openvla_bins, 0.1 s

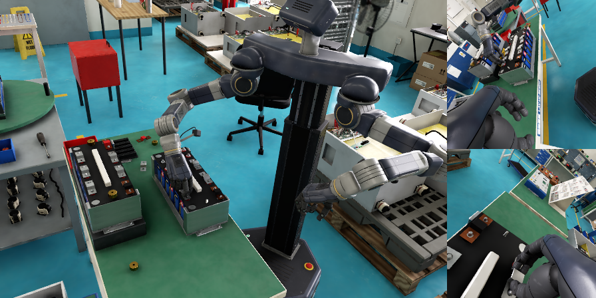R -138 146 1267, -4 83 56, 45 51 -73, 14, tips 15 30 124, 24 59 125, 6 59 125, -10 43 56, -22 42 51. L 264 191 1063, -5 83 55, 84 34 -42, 29, tips 15 -25 124, 23 -68 125, 6 -69 125, -10 -41 66, -22 -39 60. Base. Camera 962, 6 -83 -55

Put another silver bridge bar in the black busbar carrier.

128 128 128 128 128 128 34 128 125 128 128 130 128 128 129 128 128 128 128 128 128 128 128 128 128 128 128 128 77 128 128 128 128 128 128 128 128 128 128 128 128 128 128 128 128 128 128
